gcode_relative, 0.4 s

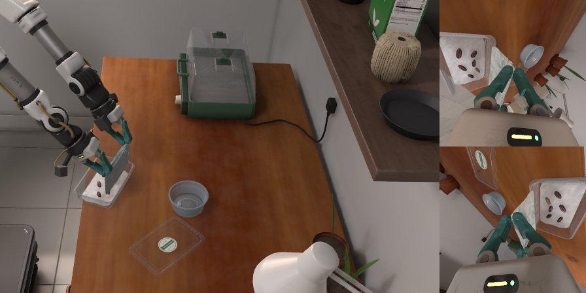R 527 -173 135, 62 -8 -78, -74 27 -62, 1. L 572 -52 134, 56 -28 -78, 74 -27 62, 1. Camera 642 -1236 1141, 12 75 -65, 99 -8 9

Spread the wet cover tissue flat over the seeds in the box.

T1 G91 G1 X3.0 Y-1.2 Z-29.0 A0.6 B1.8 C0.0 S0.0
T2 G91 G1 X3.1 Y-1.0 Z-28.5 A0.6 B1.8 C0.0 S0.0
